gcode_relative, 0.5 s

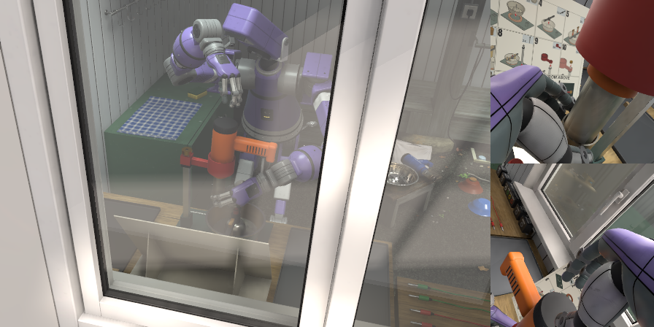R 622 -22 483, 19 10 -98, 71 67 21, 40, tips 14 19 124, 26 73 128, 5 74 126, -10 40 66. L 648 -41 159, -21 -83 -51, -97 24 0, 37, tips 17 -19 125, 25 -72 125, 6 -71 125, -10 -43 56. Base. Camera 1942 296 1087, -84 -17 -51, -22 97 5

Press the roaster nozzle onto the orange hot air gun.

T1 G91 G1 X-35.9 Y3.6 Z46.3 A0.0 B0.0 C0.0 S40.4
T1 M100 (thumb) 1.2 2.0 1.1
T1 M100 (index) -1.3 -2.4 -1.8
T1 M100 (middle) 1.0 -1.1 -1.0
T2 G91 G1 X1.6 Y6.5 Z4.4 A0.0 B-0.1 C-0.2 S42.2
T2 M100 (thumb) -3.3 44.0 15.2
T2 M100 (index) 3.3 -24.8 7.0
T2 M100 (middle) 0.3 -21.4 7.3
